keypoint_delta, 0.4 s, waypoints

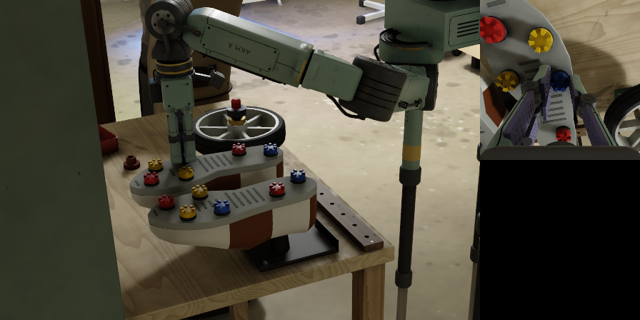R -136 606 1306, 0 100 0, -15 0 99, 23. Base. Camera 756, -2 44 90, 100 5 0

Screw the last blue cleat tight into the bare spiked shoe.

R500500500503500485499500515 B500500500
